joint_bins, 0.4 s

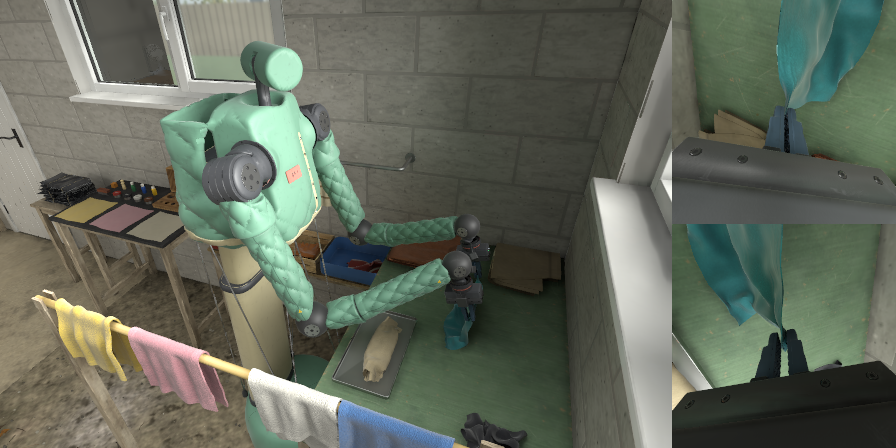R joints 15 -3 -23 102 -4 -101 -68, 736 -5 972, 29 0 -96, 96 0 29, 10. L joints 13 12 -12 107 11 -100 -75, 736 227 973, 29 0 -96, -96 0 -29, 3. Torso joints 945. Base. Camera 758 -1065 1974, -35 77 -53, 92 38 -6

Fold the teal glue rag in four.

128 128 128 128 128 128 128 18 128 128 128 127 128 129 128 10 128 128 128 128
